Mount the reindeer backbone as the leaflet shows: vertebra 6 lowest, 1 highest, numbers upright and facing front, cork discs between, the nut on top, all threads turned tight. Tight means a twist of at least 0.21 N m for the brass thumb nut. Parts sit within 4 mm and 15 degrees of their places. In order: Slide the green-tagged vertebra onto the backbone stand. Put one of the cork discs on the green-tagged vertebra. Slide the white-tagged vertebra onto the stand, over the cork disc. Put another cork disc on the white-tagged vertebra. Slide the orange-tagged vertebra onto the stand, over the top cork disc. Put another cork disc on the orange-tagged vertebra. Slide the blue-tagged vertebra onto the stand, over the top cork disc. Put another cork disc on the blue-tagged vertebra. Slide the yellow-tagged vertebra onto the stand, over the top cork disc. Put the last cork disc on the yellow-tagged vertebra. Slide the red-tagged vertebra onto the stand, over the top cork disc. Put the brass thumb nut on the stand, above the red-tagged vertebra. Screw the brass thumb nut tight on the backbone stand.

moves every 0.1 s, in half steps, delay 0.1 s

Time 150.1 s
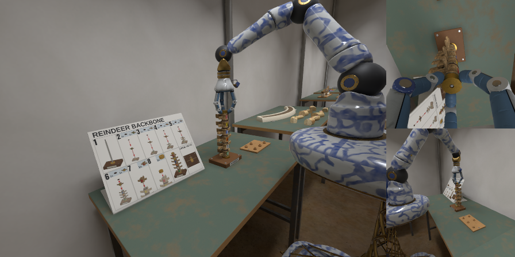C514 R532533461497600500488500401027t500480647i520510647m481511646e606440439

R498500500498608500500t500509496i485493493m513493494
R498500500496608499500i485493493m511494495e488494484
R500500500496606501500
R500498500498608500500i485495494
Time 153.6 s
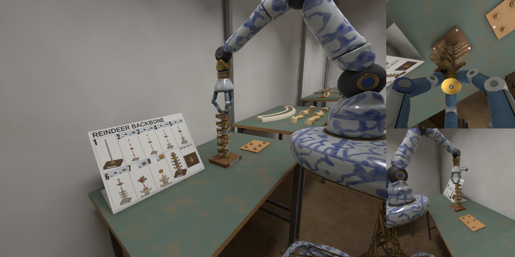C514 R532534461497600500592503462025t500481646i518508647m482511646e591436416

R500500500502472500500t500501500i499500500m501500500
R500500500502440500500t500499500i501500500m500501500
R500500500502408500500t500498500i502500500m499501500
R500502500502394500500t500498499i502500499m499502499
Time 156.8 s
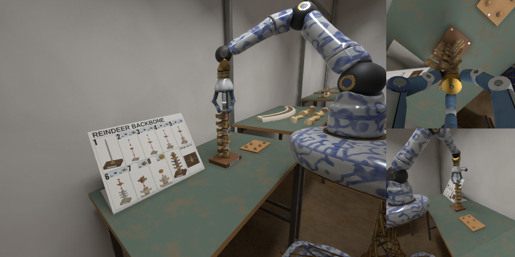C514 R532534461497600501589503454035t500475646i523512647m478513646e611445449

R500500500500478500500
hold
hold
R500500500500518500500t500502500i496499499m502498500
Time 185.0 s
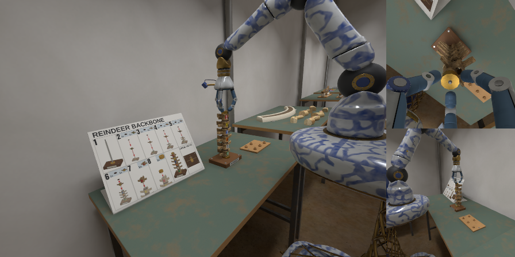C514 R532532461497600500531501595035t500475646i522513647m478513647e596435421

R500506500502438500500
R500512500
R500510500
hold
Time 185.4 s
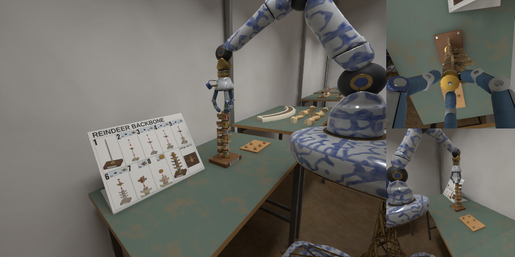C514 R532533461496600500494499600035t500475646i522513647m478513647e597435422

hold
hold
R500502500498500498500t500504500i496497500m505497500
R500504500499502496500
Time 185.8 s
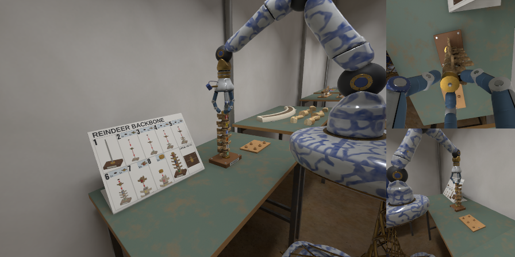C514 R532534461497600500494500600033t500476646i521513647m479512647e596435423

R498504500499514496500t500504500i496497500
R500500498500528498500t500499500i495497500m505497500
R500500498500534500500t500499500i495498500m501499500
R500500500500534500500t500504499i495498498m505496497
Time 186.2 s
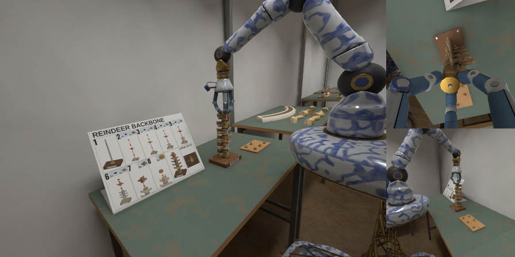C514 R532534461499600500511500599027t500477647i518509648m482512648e595436422

R500500500500534500500t500511496i487494493m513491492
R500500498500534500500t500518492i479489487m522486486
R500498498500534500500t500516493i480491488m520485488
R500498498500534500500t500516493i477491487m520483487
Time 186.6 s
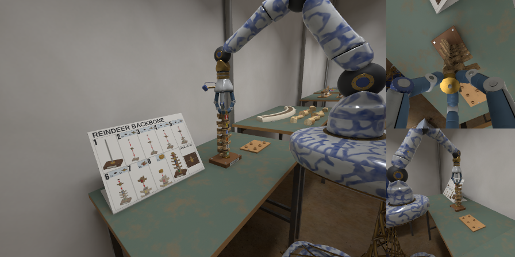C514 R532534461499600500536501593024t500480646i518506646m485514646e594436421

R500498500500534500500t500516492i475492486m520480486
R500498500500534500500i475493486m518479486
R500498498500534500500m517478487
R500498498500532500500t500517492i475496487m516477487
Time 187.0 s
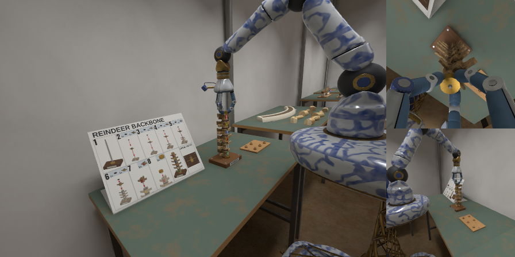C514 R532534461499600500559501581023t500480646i518504646m487516646e593436420

R500498500500520500500i474497487m515476487
hold
R502498498500502500500i474499487m515474486
hold
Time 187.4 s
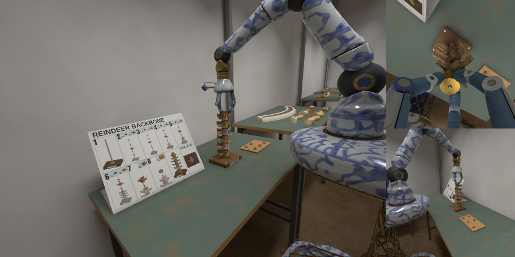C514 R532534461499600500566501575023t500480646i517504645m487516646e593436420

R502498498500502500500t500516492i475501488m514474487
R500498498500512500500t500515493i476503490m512474488
R501498496500522500500t501514493i477503490m511474488
R503498496500518500500i479503492m510474489
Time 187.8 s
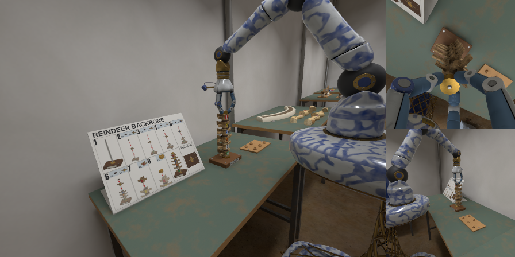C514 R532534461499600500572501569023t500480646i516506645m485515647e593436419

Rt501513494i480504492m510475489
Rt501513494
Rt501513494m510477490
R500498498500500500500t501513494
Rt501513494
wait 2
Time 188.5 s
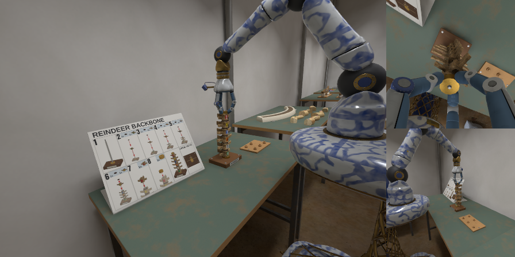C514 R532534461499600500574501568023t500480646i516507646m484514647e593436419

R500500500500500500500
hold
Ri487495494
Ri490492495
Ri492492495m513480490
R501498496500492500500t500507497i495497497m507492496
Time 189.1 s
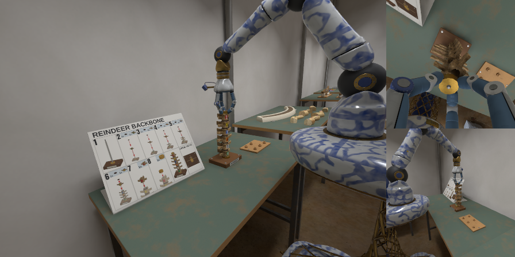C514 R532534461499600500574501568023t500479646i511513645m484513647e593436419

R501498494498476500500t500501500i499501500m500501500
R501500496498472500500t500499500i500501500m499501500
R501498496500478500500t500498500i501500500m498500500
R500488498500486500500t500498500i501500500m498500500
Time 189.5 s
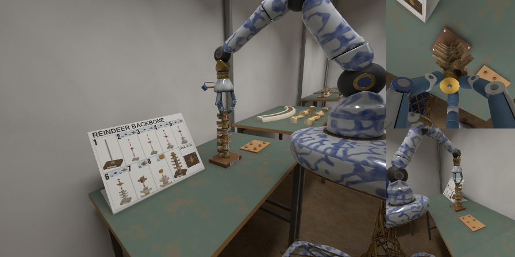C514 R532534461499600500563501578027t500478647i512516646m483515647e593436420

R498474500t500497500i502500499m497501500
R492452501t500491500i512502500m491503500
R484428501t500486500i518504501m487505500
R471418503t500483500i521506501m484506500
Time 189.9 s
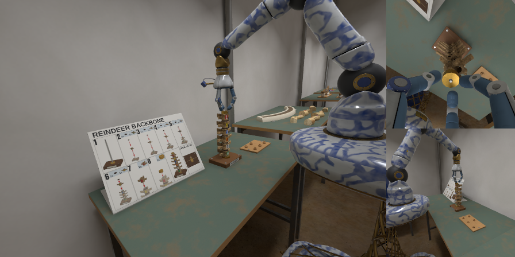C514 R531526461499600500559501580038t500472647i518517646m477516647e595435418

R458418507t500486500i517506500m486506499
R456432507i511504500
R467454505
R479474503i502500500m498501500
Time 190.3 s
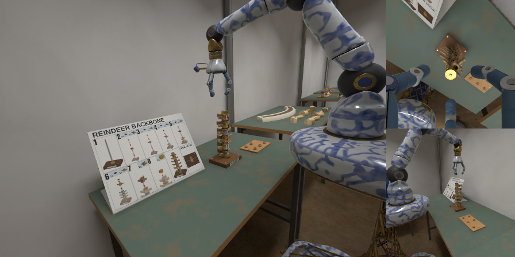C514 R522510462499600499559501580072t500456647i538523646m462522646e591437419

hold
hold
hold
hold
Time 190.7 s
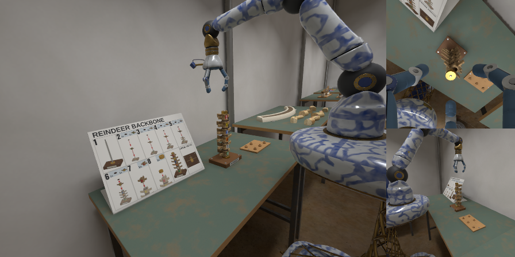C514 R521508462499600499559501580074t500455647i539523646m461523646e590437420

hold
hold
hold
hold
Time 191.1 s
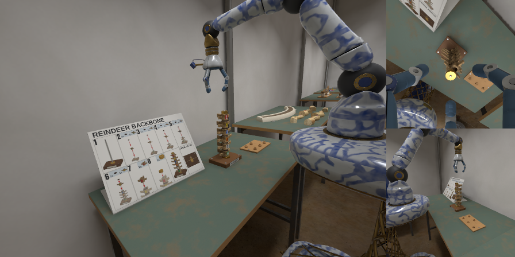C514 R521508462499600499559501580074t500455647i539523646m461523646e590437420

hold
hold
hold
hold
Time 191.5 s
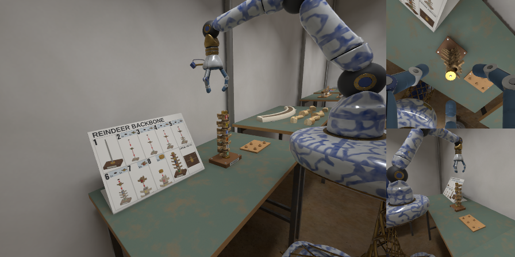C514 R521508462499600499559501580074t500455647i539523646m461523646e590437420

done
